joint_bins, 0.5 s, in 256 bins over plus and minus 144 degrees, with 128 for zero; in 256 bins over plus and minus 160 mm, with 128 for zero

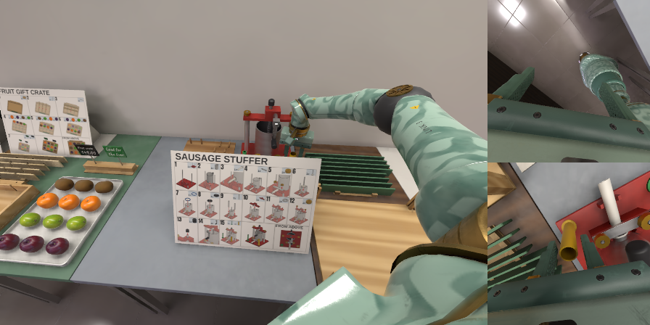R joints 91 51 -118 56 -95 75 -151, 519 -491 106, -1 0 -100, 75 66 -1, 40. L joints 137 96 -112 124 152 -139 84, 301 443 342, 1 0 -100, 0 -100 0, 110. Torso joints 404. Base. Camera 116 -41 626, 63 -36 -69, -49 -87 0

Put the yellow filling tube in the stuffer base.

133 130 127 132 126 132 128 93 128 128 128 128 128 128 128 255 128 128 128 128
